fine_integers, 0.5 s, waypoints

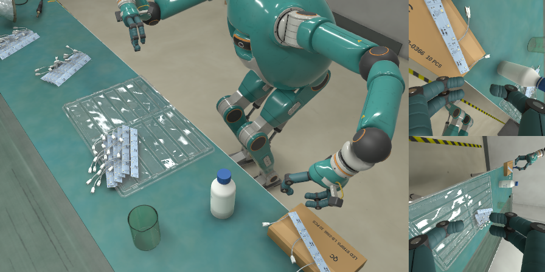R 540 8 179, 6 79 -62, 3 61 79, 39, tips 0 -29 129, 12 27 131, -12 27 131. L 386 696 104, 38 -29 -88, 76 -44 48, 39, tips 0 29 129, 12 -27 130, -12 -27 130. Camera 828 1095 861, -31 -64 -70, -90 44 0
53970,814,17879,819,27848,13579,3924,0,-2902,12932,1152,2732,13054,-1151,2732,13054,38610,69616,10409,23248,13138,2694,3942,0,2909,12925,1151,-2743,13029,-1152,-2742,13029

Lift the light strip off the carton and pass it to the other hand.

55885,3432,16165,-5716,25737,9114,3914,0,-2919,12913,1152,2722,13071,-1152,2722,13071,40019,71805,5596,23723,19962,264,3954,0,2923,12909,1151,-2771,13039,-1151,-2771,13039
